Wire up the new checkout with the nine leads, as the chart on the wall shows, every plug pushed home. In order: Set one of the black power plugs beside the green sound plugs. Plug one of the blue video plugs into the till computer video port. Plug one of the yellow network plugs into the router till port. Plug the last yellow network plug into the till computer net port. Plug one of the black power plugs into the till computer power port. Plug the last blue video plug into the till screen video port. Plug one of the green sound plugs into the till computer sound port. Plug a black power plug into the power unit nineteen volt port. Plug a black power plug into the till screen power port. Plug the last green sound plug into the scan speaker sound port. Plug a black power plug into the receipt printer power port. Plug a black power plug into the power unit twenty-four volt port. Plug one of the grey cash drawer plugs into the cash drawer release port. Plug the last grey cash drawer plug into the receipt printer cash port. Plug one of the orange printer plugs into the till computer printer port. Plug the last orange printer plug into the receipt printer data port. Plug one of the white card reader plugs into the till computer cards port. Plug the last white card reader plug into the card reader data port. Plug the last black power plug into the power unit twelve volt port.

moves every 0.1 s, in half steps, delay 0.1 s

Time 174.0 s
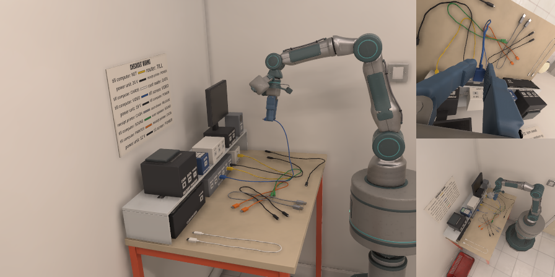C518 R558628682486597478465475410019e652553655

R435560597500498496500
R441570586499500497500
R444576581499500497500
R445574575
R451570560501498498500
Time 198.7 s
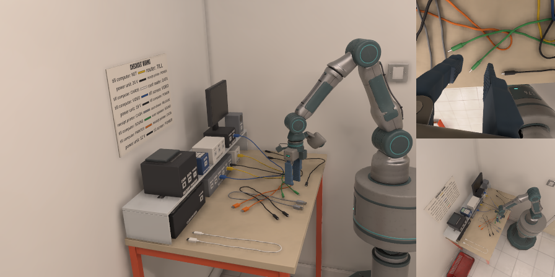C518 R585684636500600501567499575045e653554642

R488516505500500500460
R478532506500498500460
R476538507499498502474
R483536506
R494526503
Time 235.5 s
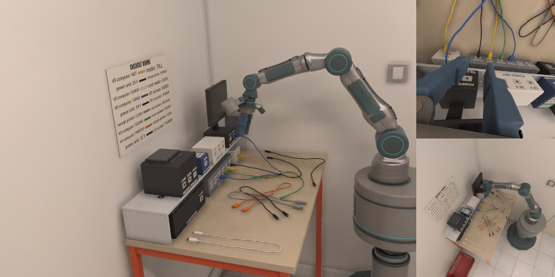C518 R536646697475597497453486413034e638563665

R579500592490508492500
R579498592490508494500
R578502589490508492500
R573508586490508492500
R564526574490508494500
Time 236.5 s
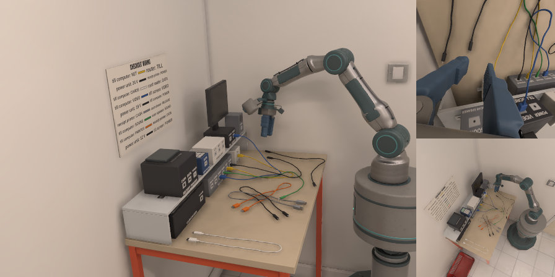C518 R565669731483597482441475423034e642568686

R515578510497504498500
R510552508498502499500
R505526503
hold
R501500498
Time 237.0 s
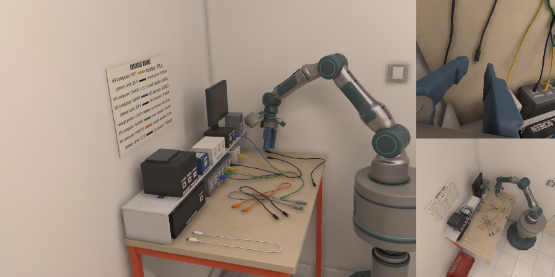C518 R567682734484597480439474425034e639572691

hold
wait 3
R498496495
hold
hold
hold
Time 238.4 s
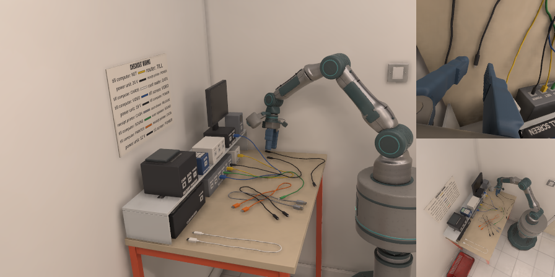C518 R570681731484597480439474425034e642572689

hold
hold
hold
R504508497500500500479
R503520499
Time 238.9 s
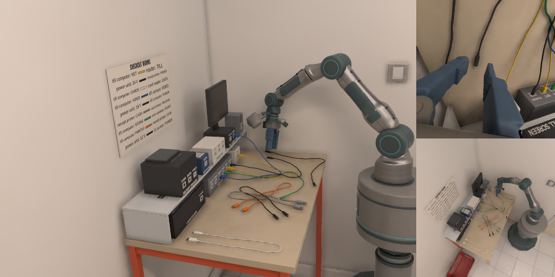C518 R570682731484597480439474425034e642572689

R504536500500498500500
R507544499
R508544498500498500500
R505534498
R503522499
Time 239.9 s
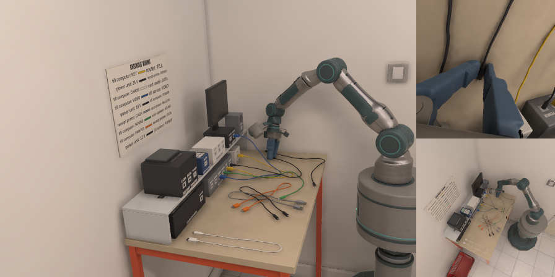C518 R571695731484596477442472423013e639578693

R485494478485486510500
R486494476485486510500
R490496481486490508500
R493498487490494506500
R497502494
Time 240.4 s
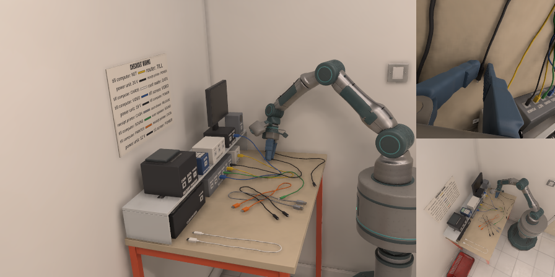C518 R567694726479591464454458422013e637581696

R500504496499498502500
hold
hold
hold
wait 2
R502502497500500500495
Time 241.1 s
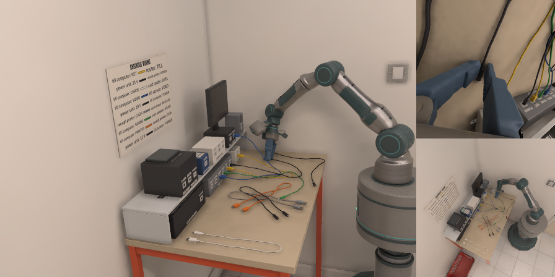C518 R567695726479590463455457422013e637581697

hold
hold
hold
hold
hold
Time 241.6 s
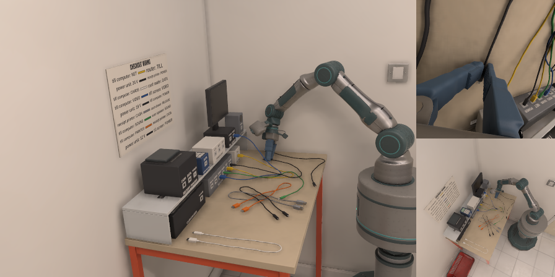C518 R567695726479590463455457422007e637581697

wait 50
R499490497501500498500
R500478496504500497500
R501456494506500497500
R506440494506498497500
R516428493509488496500
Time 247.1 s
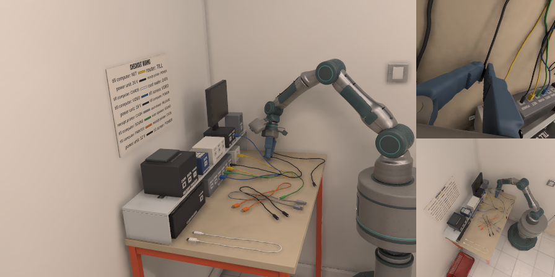C518 R567687725481592466455461420007e639577693

R529424489512478495500
R546414482515464494500
R560410478517452494500
R570414477517444494500
R574424475516442495500
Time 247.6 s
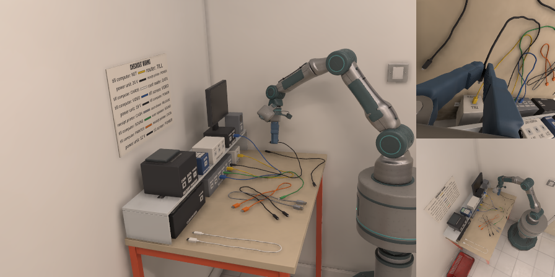C518 R581665721496597476489476404007e649564681

R576448471515440497500
R578474468513436498500
R578498466510434499500
R581508465509434500500
R581512465508434502500
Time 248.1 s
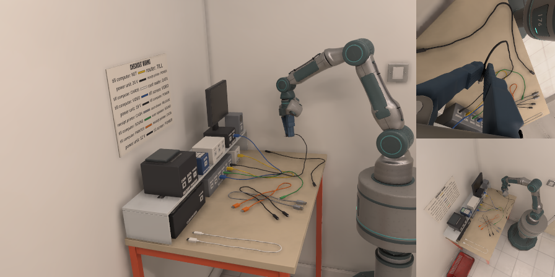C518 R599661713506599487539486409007e662555668

R579514461507436504500
R574528457509438505500
R571548446508440507500
R573588415505440503500
R571616388502440501500
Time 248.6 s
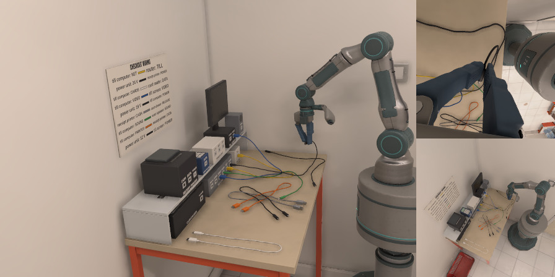C518 R621676696506600498586494449007e675549657

R548602385500456500500
R520566399500476500500
R497538414500490500500
R488522427
R487510449497502501500
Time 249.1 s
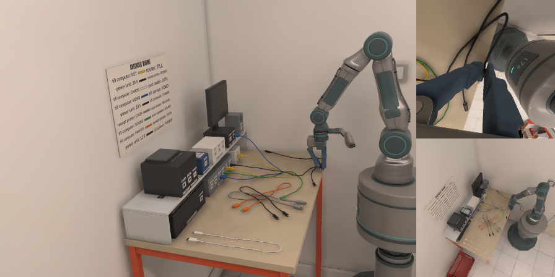C518 R623691673506600500594495465007e672549653

R492504468
R496500486
R498498495
hold
hold
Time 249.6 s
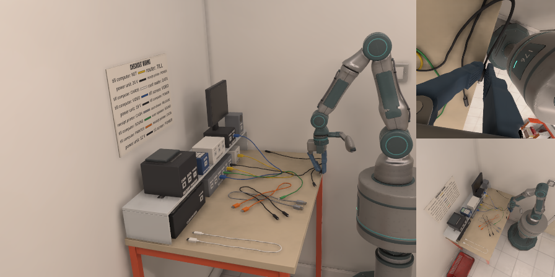C518 R622691670505600499593494464007e671550652

hold
hold
R502498501
hold
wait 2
R500504500
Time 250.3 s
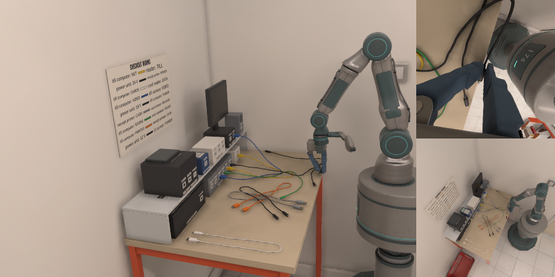C518 R622691670505600498593494464007e671550652

R500508500
R502514501
R503518499
R500516500
R497510501
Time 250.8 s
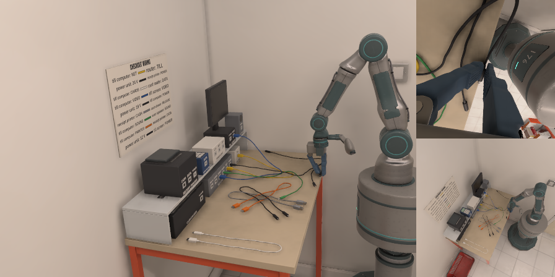C518 R622695670506600498593494464007e666551654

R495502502
R494502503500500500495
R495502502
hold
hold
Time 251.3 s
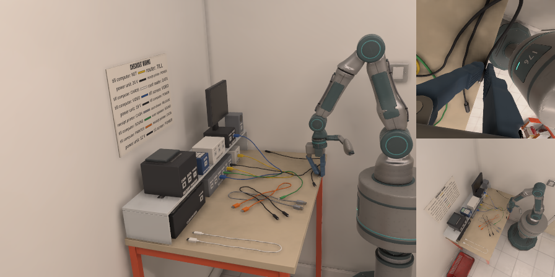C518 R621696671506600498593494464005e665551654

R500502500501500503500
hold
hold
R500502500500500500510
R500502500500500500509
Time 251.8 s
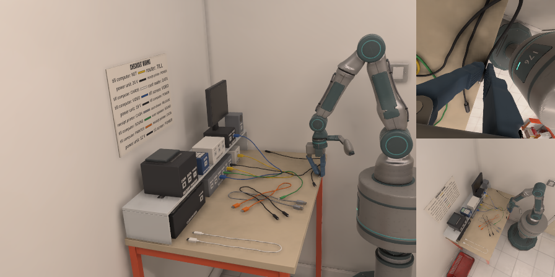C518 R621696671505600498593494464005e665551654

hold
hold
hold
R501502503
R502504505
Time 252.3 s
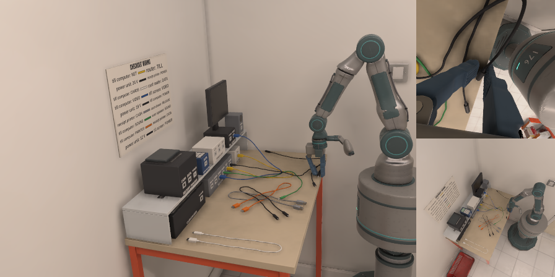C518 R621696671506600498593494464015e665551655

hold
hold
hold
R501502503502500501497
R499504502502500501492
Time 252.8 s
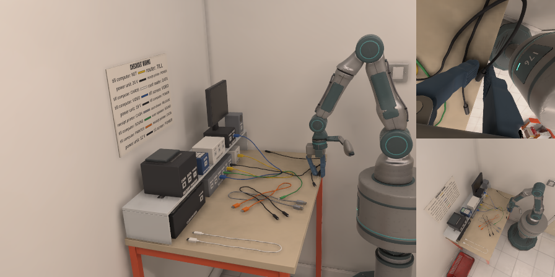C518 R621697671505600498593494464015e664551655

R500504500500500500493
R500504500500500500495
R500502500500500500495
R500502500502500501495
hold
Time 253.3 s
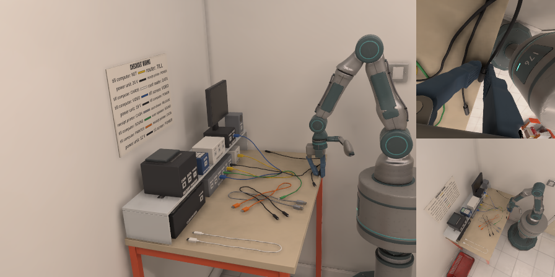C518 R622697671505600498593494464010e664552655

hold
hold
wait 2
R500502500500500500510
R500502500500500500504
R498502503
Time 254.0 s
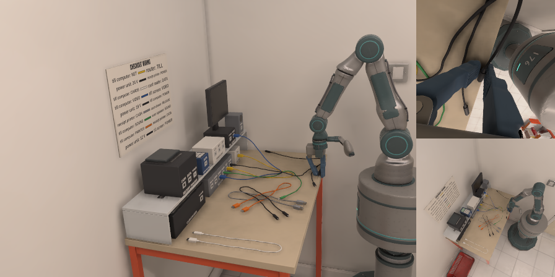C518 R622697671505600498593494464017e665551655

R497502510
R499500511
hold
hold
hold
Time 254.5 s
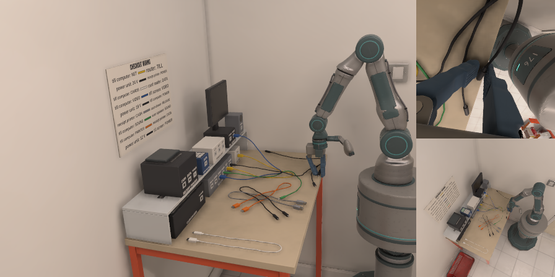C518 R622697672505600498593494464014e664551655

hold
hold
R502498508
R503500511500500500497
R504502509
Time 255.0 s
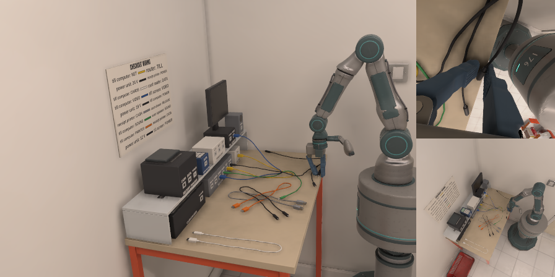C518 R622697673505600498593494464014e665552656

R502504505502500501486
hold
hold
hold
hold
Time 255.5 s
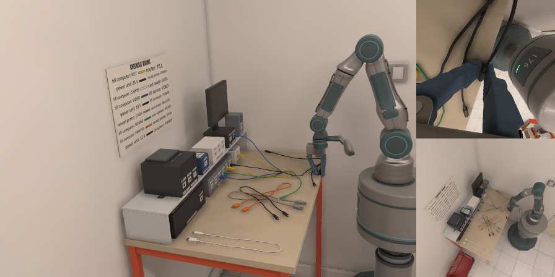C518 R622697673505600498593495464010e664552656

hold
R501502503500500500510
R501502503500500500504
hold
hold
hold
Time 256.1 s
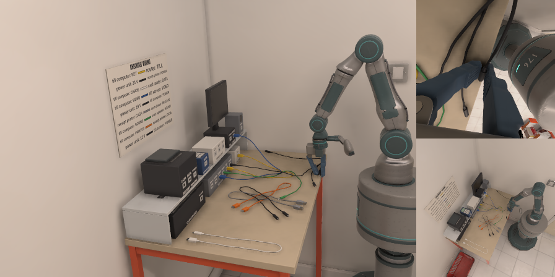C518 R622697673505600498593494464011e664552656

hold
R502502505
R504498509
R505498512
hold
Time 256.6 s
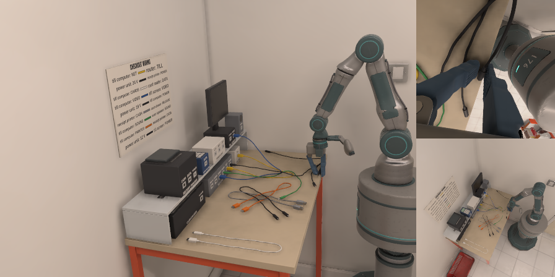C518 R623697674505600498593495464014e665551656

hold
hold
hold
R505498512
R507500520500500500497
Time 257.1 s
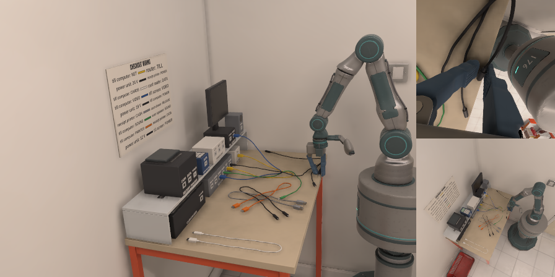C518 R623697675505600498593495464014e665551656

R506502517500500500500
R504504509
hold
R501502503500500500494
R501502503500500500494
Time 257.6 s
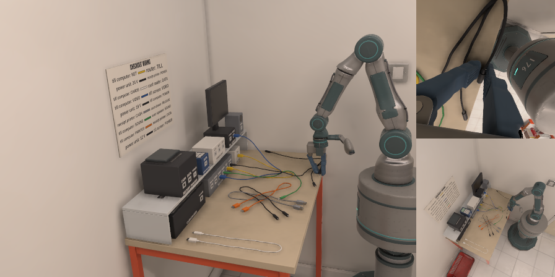C518 R624697677505600498593494464010e665552657

R501502503500500500495
hold
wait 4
R499492502
R499480502
R499458502
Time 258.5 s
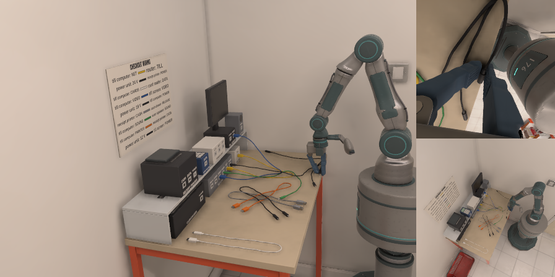C518 R624697677506600497593493464010e666551657

R497436498501502503500
R488426493497510501500
R472424489496518503500
R452418483491528504500
R439412478488538505500
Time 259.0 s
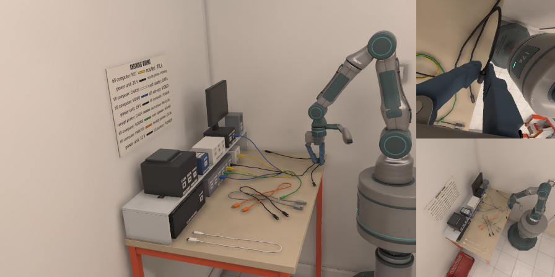C518 R619680676504600496589495456010e679548650

R429408476487544507500
R424410476488546509500
R415420480489550512500
R406430484490556513500
R396442490491560511500
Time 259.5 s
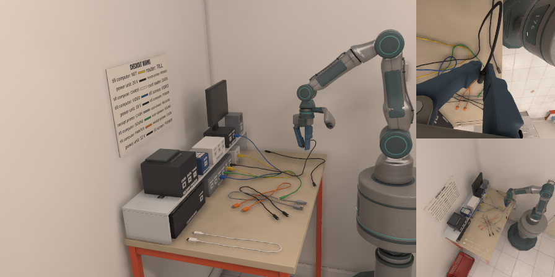C518 R599658671493599487564495423010e680548649

R389450493492564514500
R388454495494566515500
R385456498496566516500
R369470501498564515500
R348492505499562513500
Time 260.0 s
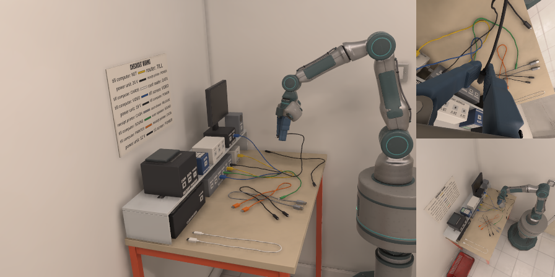C518 R570646670476597492511495401010e668550651

R318520511501560510500
R304542515502556508500
R338552515502542508500
R393546516502526508500
R449528513502512508500
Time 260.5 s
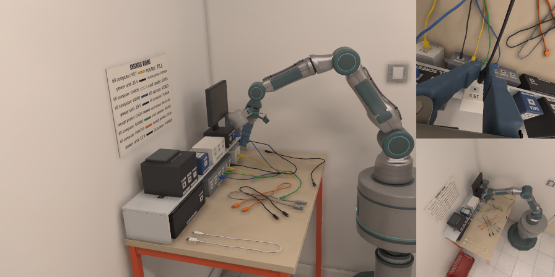C518 R525656674470595507464496407010e634566654

R479516509
R495506504
hold
hold
hold
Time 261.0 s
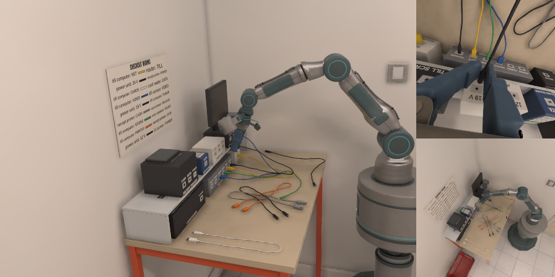C518 R522659675468595508463496407010e632568655

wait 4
R504496500
hold
hold
R503498502
R502498501
R498498503
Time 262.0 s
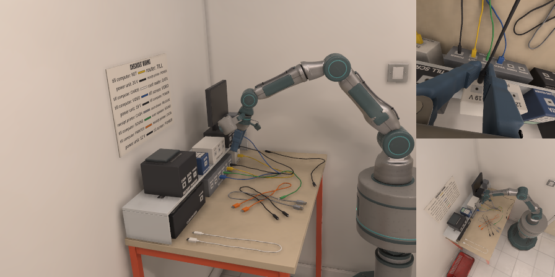C518 R522659675468595508463496407010e632568655

R493496505
R483496509499500502500
R478496511
R481498510501500503500
R486500508
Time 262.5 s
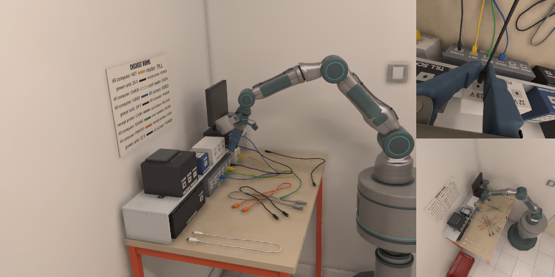C518 R518658677468594508463495407010e628571656

R493498505
R496500503
R496500503
R496498503
R498498503
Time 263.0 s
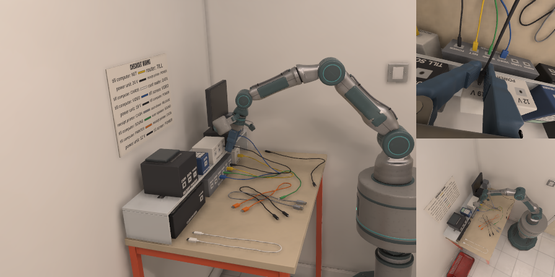C518 R515659678467594508463495407010e627572656

R498498503
hold
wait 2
R497498505
R494498506
R493498505
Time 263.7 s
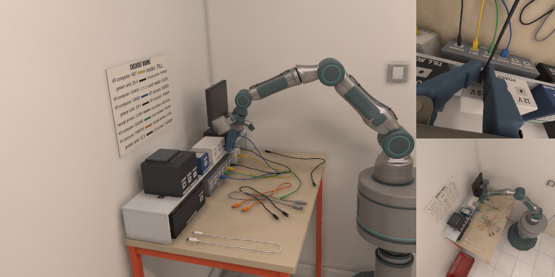C518 R515659678467594508463495407010e626573656

hold
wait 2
R494498506
R492498507
hold
R490498506
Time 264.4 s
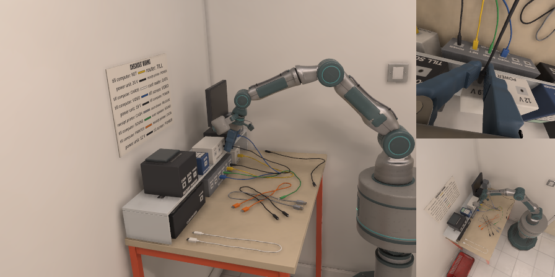C518 R514659678468594508463495407010e625573656

hold
R492498507
hold
hold
R501498503
R506498501
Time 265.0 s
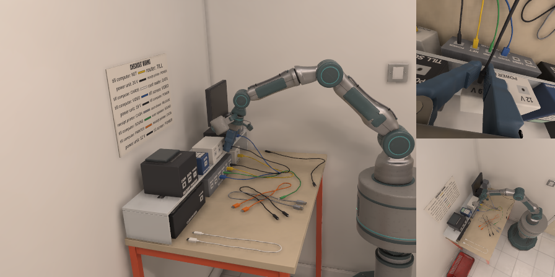C518 R513659679467594508463495407010e625574657

hold
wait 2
R506498501500500500510
R506498501500500500509
hold
hold
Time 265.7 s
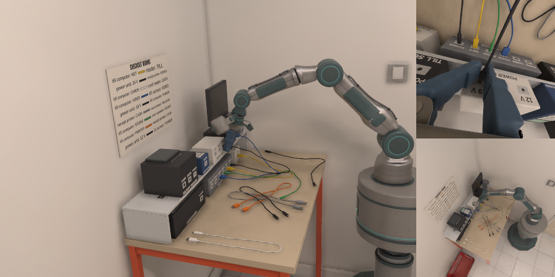C518 R513659678467594508464495407019e625573656

hold
hold
R506488501
R508470498
R516454495500500500521
